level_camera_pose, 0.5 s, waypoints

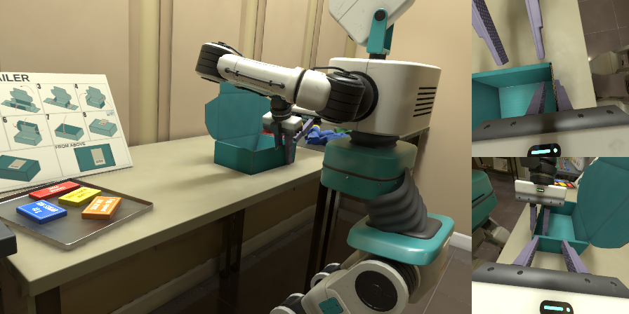R 211 251 1263, -56 53 -64, -75 0 66, 60. L 198 317 1187, 21 94 27, 75 2 -66, 24. Base. Camera 334, 2 26 97, 100 -8 0
R553563566444553436425500566060 L549579547521594527575502434024 B500500500

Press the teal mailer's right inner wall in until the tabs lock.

R550564563444553436425500566060 L553577551522594526575500434024
